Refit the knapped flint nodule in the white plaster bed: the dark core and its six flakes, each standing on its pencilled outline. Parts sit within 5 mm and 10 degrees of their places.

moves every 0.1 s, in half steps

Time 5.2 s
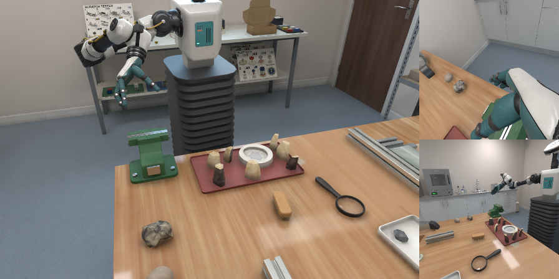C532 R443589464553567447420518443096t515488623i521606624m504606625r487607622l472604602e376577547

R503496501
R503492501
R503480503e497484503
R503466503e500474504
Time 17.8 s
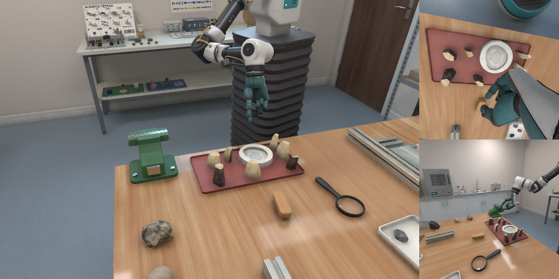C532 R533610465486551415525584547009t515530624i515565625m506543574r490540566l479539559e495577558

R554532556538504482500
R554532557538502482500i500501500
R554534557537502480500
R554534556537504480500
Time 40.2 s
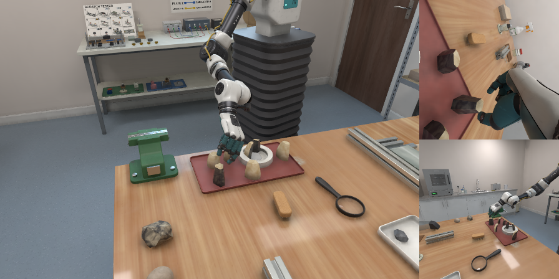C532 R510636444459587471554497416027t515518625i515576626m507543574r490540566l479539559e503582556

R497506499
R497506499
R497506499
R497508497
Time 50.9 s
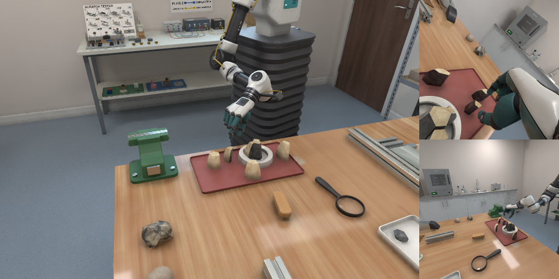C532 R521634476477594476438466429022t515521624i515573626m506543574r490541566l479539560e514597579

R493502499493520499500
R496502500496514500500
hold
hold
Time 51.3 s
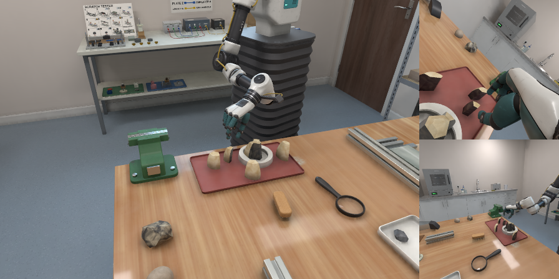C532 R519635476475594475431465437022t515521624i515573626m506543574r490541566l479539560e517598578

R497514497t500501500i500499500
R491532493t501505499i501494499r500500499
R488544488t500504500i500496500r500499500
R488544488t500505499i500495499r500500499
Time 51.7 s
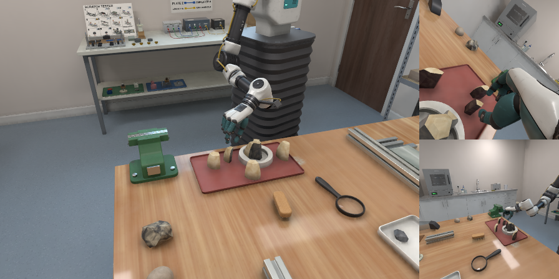C532 R518641475475594476431465437017t515524624i515569625m506544574r490540566l479539560e517598577

R492536490t500500501i499500500r499500500
R493526494
Rr500500501
R500502500
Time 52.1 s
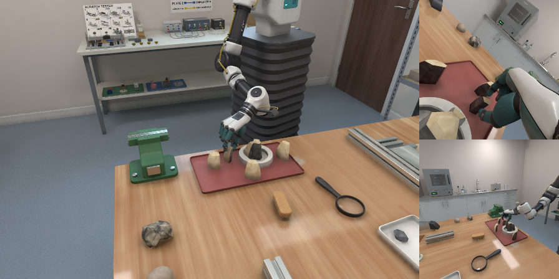C532 R516647473474594476431465437017t515524625i515569625m506544574r490540566l478539560e519598576

hold
hold
Rt500507499i501496500
hold
Ri500496500
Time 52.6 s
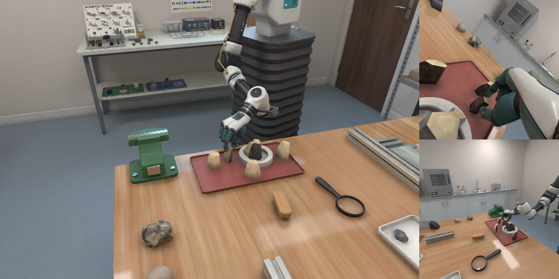C532 R516647473475594475431465437011t515529624i516566625m506544574r490540566l478539560e519598576

Rt500504500i500496500
Ri500496500
Rt500503500i500496500
Rt499504500i500496500
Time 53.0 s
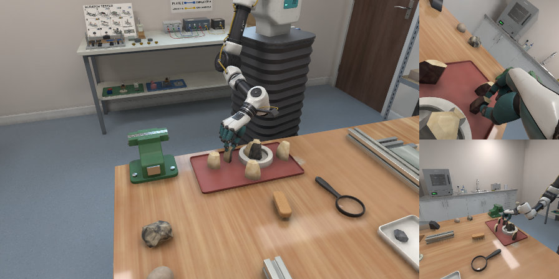C532 R516647473475594476431465437006t515532624i516562625m506544574r490540566l478539560e519598576

Rt500501500i500499500
Rt501506498i501494498m500500499r500500499l500500499
Rt501511496i502489496m500500497r500500497l501500497
Rt501514495i502487495
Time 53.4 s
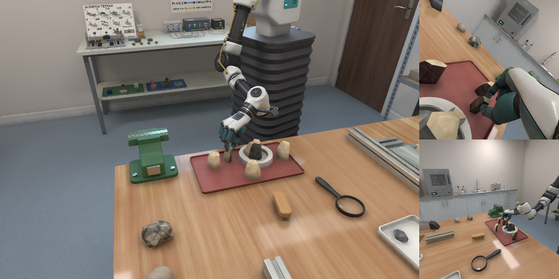C532 R516647473475594476431465437004t515533624i516561625m506544573r490540565l479539558e519598576

Rm500500497r500500497l501501497
Ri502487496m500500497r500500497l501501497
R503492501m500500497r500500497
R503482501m500500497r500500497l500500498
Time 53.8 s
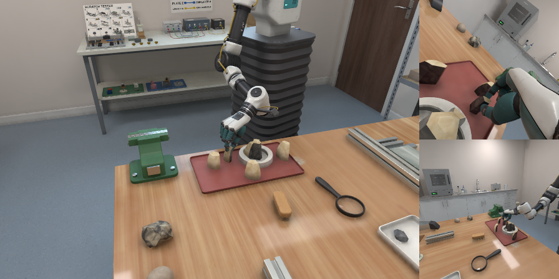C532 R516646473475594476431465437003t515534624i516560625m506544569r490540561l479540554e519598576

R503470501
R504456500500496500500m500500497r500501497l500500498
R510442498502488499500
R517438495504478498500m500500497r500501498l500501498
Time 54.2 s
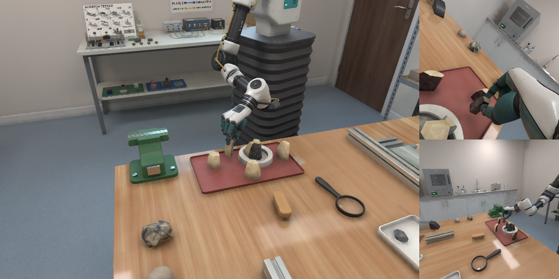C532 R517638472477594475434466433003t515534624i516560625m506544566r490541558l479540552e515597576

R524444494506468498500
R530456494507462495500t502513496m500501498r499501499
R532464493507460495500
R533472491507460495500
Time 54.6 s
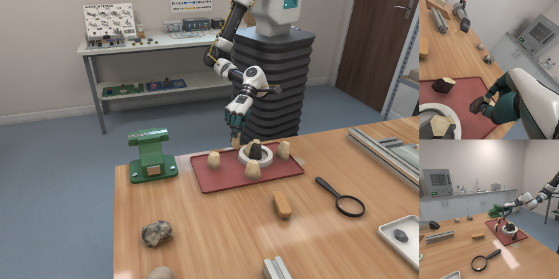C532 R523630471486596474452470417004t516534624i516560625m506545563r490542557l478541551e507593576

R533478491509460496500m500500499r500501499l500501499
R533480491509460496500
R533480491507460497500
R534482488507460497500
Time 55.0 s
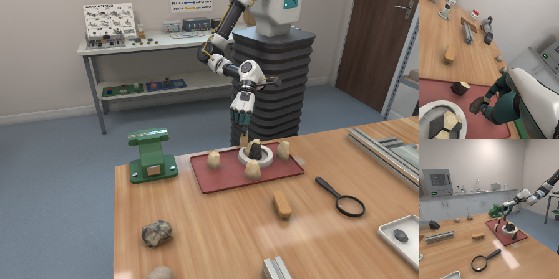C532 R530627469495597477477476406004t516534624i516560625m506545563r490542556l478542551e499588574

R534486488508458499500
R533488491508460499500
R533490491509460501500
R533490491509460501500
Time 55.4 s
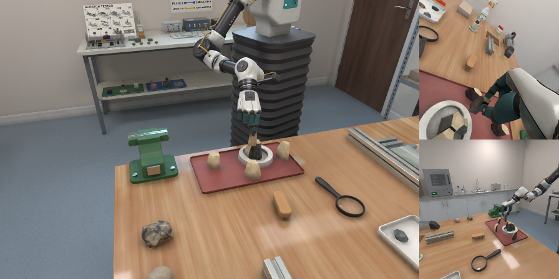C532 R536625467500598483504483402004t516534624i516560625m506545563r490542556l478542550e495584570

R534490488509458501500
R533492491509460501500
R533494491507460501500
R533496491507460501500
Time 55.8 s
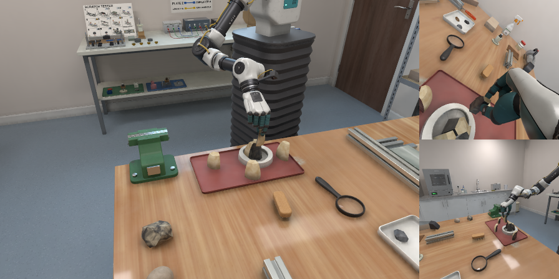C532 R543624465503599489531488406004t516534624i516560625m506545563r490542556l478542550e495581565

R533498491508460503500
R533498491508460503500
R532502493508460503500
R530506494507460506500
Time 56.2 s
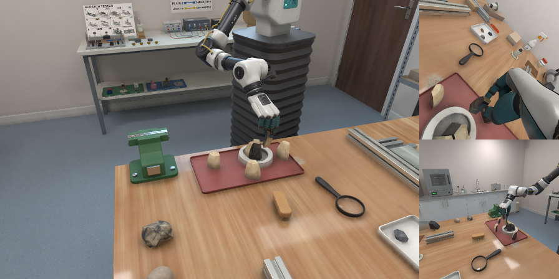C532 R549625463503600495556494418004t516534624i516560625m506545563r490542556l478542550e499581559

R527512497507460506500
R526516500506464504500
R520520502504468505500
R513528505503476503500
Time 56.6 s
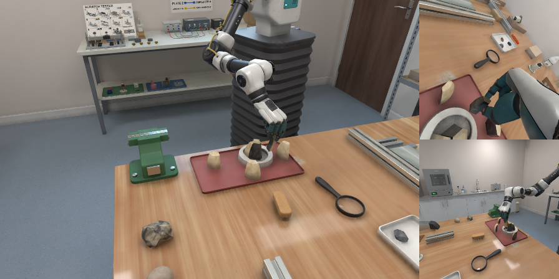C532 R553630463500600499575499433004t516534624i516560625m506545563r490542556l478542550e506583553

R503536507502482504500
R498538510501490502500
R496532510
R495520509
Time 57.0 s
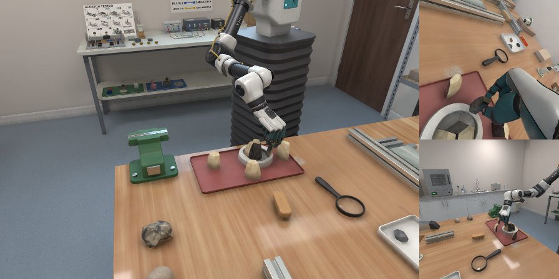C532 R553637464499600500579501438004t516534624i516560625m506545563r490542556l478542550e509585554

R498508505500500500500
hold
hold
hold
R494498507
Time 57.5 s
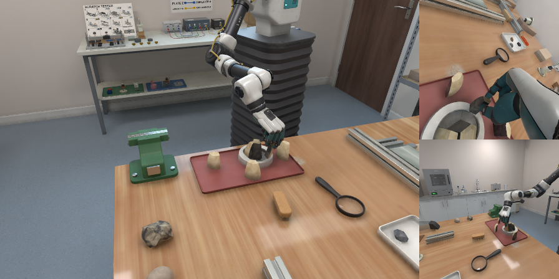C532 R552638465499600500579501438004t516534624i516560625m506545563r490542556l478542550e509585554

R488502514499498498500
R485504515
R488504512
R495504509
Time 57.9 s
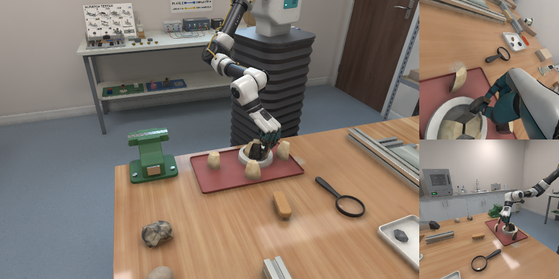C532 R550639467500600500579500439004t516534624i516560625m506545563r490542556l478542550e505584556

R498506505
R500508504
R499510503
R501506502
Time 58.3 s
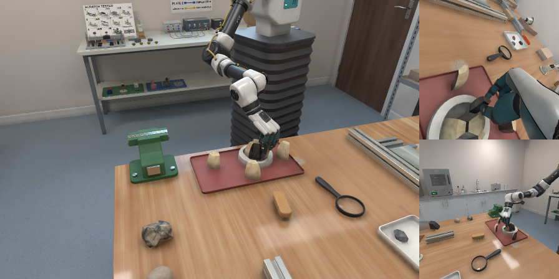C532 R549642467500600500579500439004t516534624i516560625m506545563r490542556l478542550e505584556

hold
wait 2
R503496501t501507498i501494498
R504496500501500502500t501500500i500499500
R504494500507500512500t500498500i500502500
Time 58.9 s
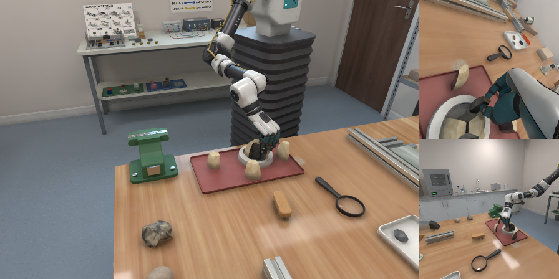C532 R549642467500600500579500439005t516533624i516561625m506545563r490542556l478542550e506585556

R504492500516500522500t500498500i500502500
R504492498520500528500
R504494498521500530500t499498500m500500502r500498503l500499501
R503494501522500532500i499501500m500499507r500498506l501498505
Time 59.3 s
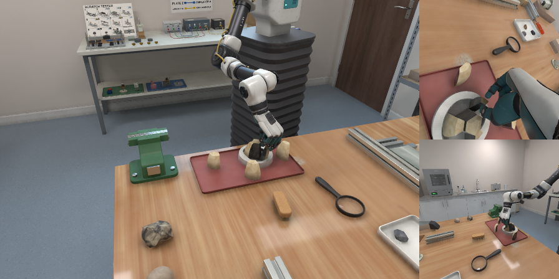C532 R549641467483598512577521440008t516531624i516563625m506545563r490542557l478542551e517587551

R503492501521500530500m500499505r500498506l500498504
R500494504521500530500m500499507r500500503l501499506
R498496505521500530500m500500505r500500502
R498496505521500530500m500500505r500500502l501499504
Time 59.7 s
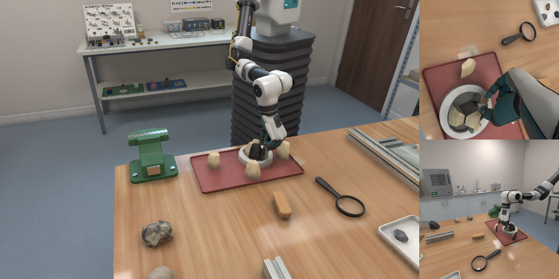C532 R548641468464589527571545445008t515530624i515564625m507543571r490540562l479540557e531586544

R497496503521500530500r500500502l500500502
R498496505521500530500r500500502l500500501
R496494506520500528500r500500502
R500484504512500519500
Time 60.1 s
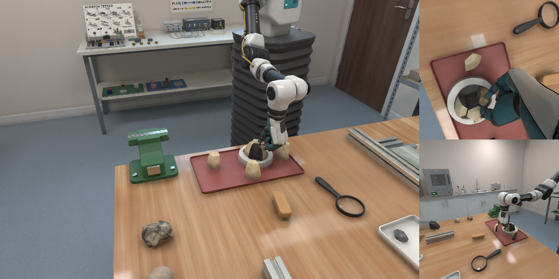C532 R547640469448575540559566453009t515530624i515564625m507543574r490540565l479539559e545581537

R501476502
R497476497493510494500
R491478493487520484500
R485484489481526480500
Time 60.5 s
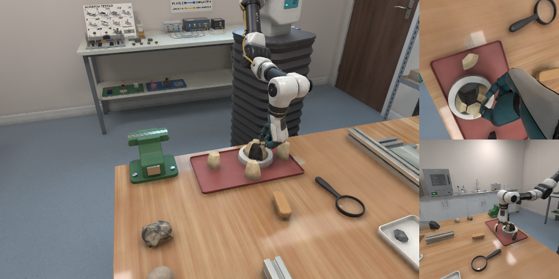C532 R547637468449575541557566451009t515530624i515564625m507543574r490540566l479539559e542581537

R486486488481526480500
R487490490478528479500
R487490490478528479500
R488492492477528481500
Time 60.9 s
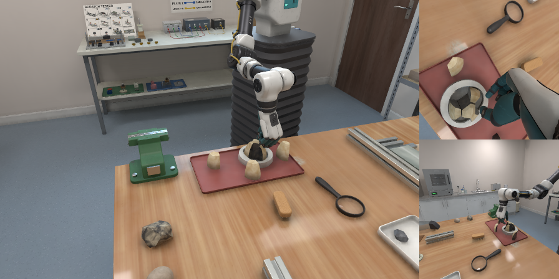C532 R544635466468587537554549432009t515530624i515564625m507543574r490540566l479539559e529584541

R487490490475530482500
R488492492474530485500
R485492491474528485500
R488494492473528487500
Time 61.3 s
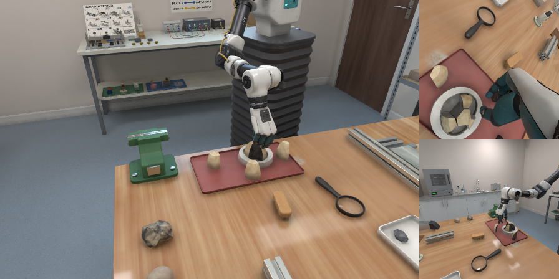C532 R542634463487596525542528414009t515530624i515564625m507543574r490540566l479539559e517585548

R488494492473528487500
R488494492471528488500
R488494492472528490500
R491494493473528492500
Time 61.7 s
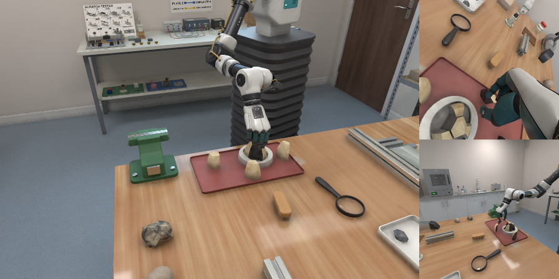C532 R540634460498600507525508404009t515530624i515564625m507543574r490540566l479539559e509586556

R492496492472528494500
R492496492470528495500
R492498490471528497500
R492498490471528499500
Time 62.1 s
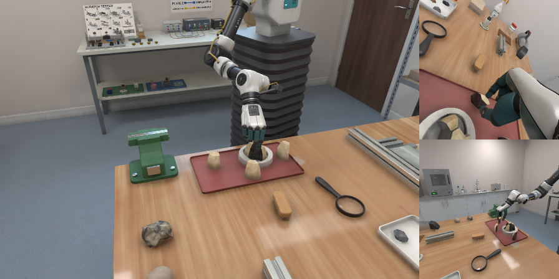C532 R538633457501599488506488401009t515530624i515564625m507543574r490540566l479539559e508589563

R492500492471528499500
R493498494472526501500
R495500493477522501500
R495502493482518503500
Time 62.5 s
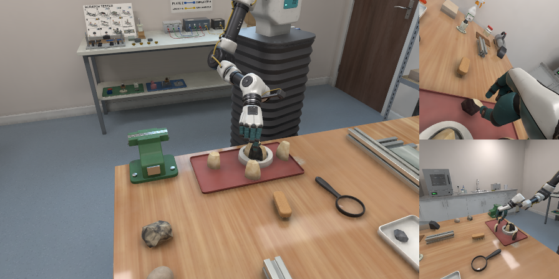C532 R536633455497595470489470405009t515530624i515564625m507543574r490540566l479539559e512593568

R498504494486514502500
hold
R502500499496502502500
hold
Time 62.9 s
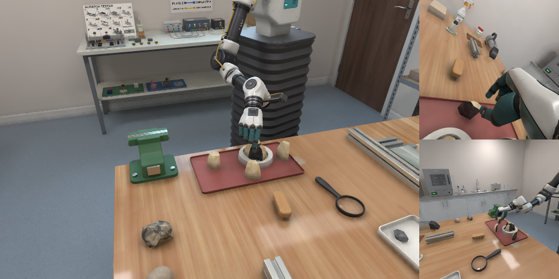C532 R536634454494593464483464408009t515530624i515564625m507543574r490540566l479539559e514594569

hold
hold
R502504499t500493500i500507500
R500514496
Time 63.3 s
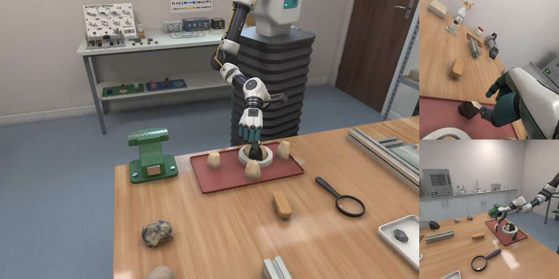C532 R536635453494593464483464408014t515527624i515567625m507544574r490540566l479539559e515594569

R500520494
R499520492
R500528489
R498538486
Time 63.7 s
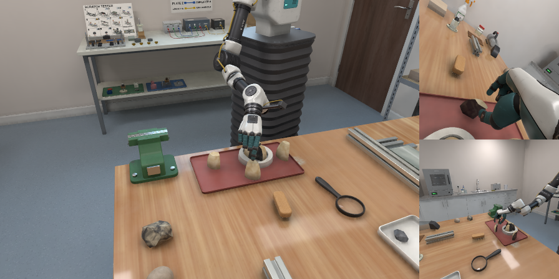C532 R535641451494593464483464408019t515523624i515571625m507544574r490540566l479539559e517595567

R499536487
R501524491
R502510495
R502502499
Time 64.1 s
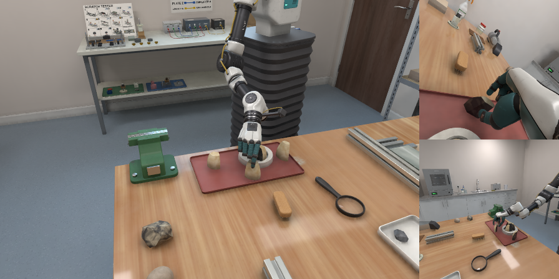C532 R535646449494593464483464408019t515523624i515571625m507544574r490540566l479539559e521595565

R501498502
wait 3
Rt500505500i500495500
hold
Ri500495500
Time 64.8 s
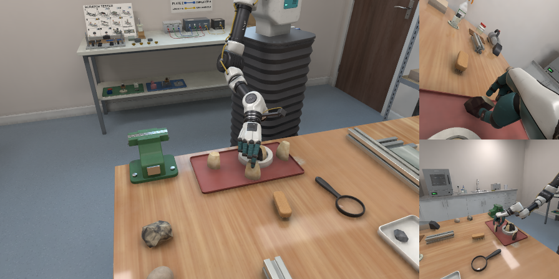C532 R535646449494593464483464408014t515527624i515567626m507544574r490540566l479539559e521595565

Rt500503500i500495500
Rt500503500i500495500
Rt500503500i500495500
Rt500503500i501494500
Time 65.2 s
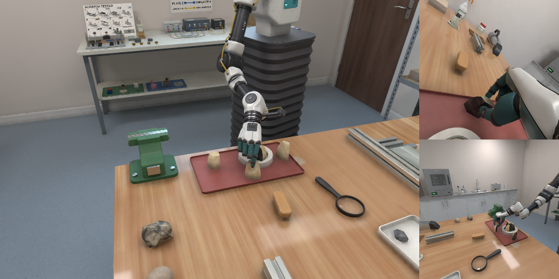C532 R535646449494593464483464408008t515530624i515563626m507544574r490540566l479539559e521595565

Rt499500500i501497499
Rt500505499i501493498m500500499r500500499
Rt501511497i502488496m500500497r500500497l500500497
Rt502515495i502486495l501500497
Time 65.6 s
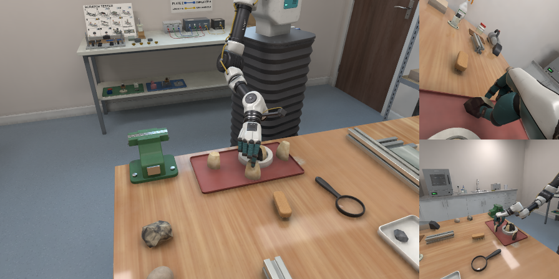C532 R535646449494593464483464408007t515530624i516561626m507544573r490540565l479539559e521595565

R501494502t501514496m500500497r500500497
R502488504t501514496i502486495m500500497r500500497l501501498
R503478507506502498500m500500497l500500498
R504470516514506496500m500500497r500500497l500500498
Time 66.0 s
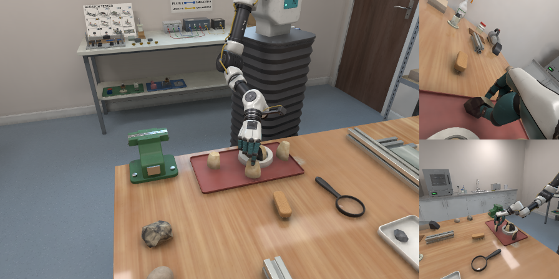C532 R535644450495594467482466408006t515531624i516560625m507544568r490540561l479540555e520595565

R509462527524510494500m500500497l500500498
R511460537530512494500m500500497r500501497l500501498
R514462538532512493500
R510470535529512492500t502515496m500500497l500501498
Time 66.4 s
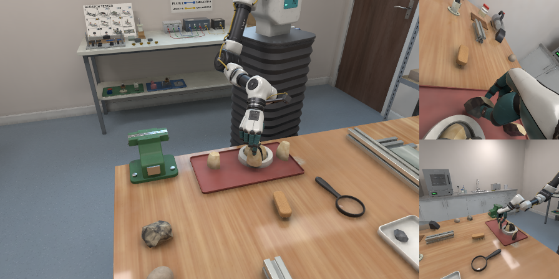C532 R537638457497599486473485405006t515531624i516560625m507544565r490541558l479541553e518594565

R510482528523510493500m500501498r500501498
R507490523517506495500
R505494513510504498500
R502494506m500500499r499502499l500501499
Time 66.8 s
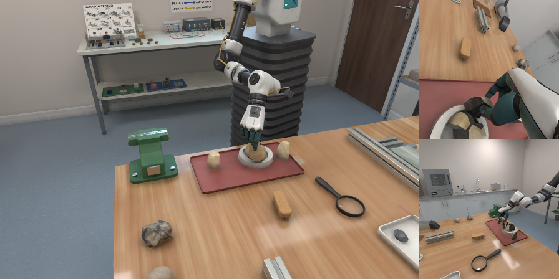C532 R538637461500600496469496405007t515531624i516560625m507545563r490542556l478541551e518594563

hold
hold
R502500510
R503504518501498502500
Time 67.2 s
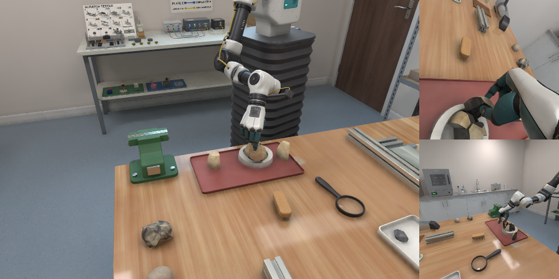C532 R538637462500600496469496405007t515531624i516560625m507545562r490543555l478542550e518594563

R504506520
R505504517
R505504511
R503506507
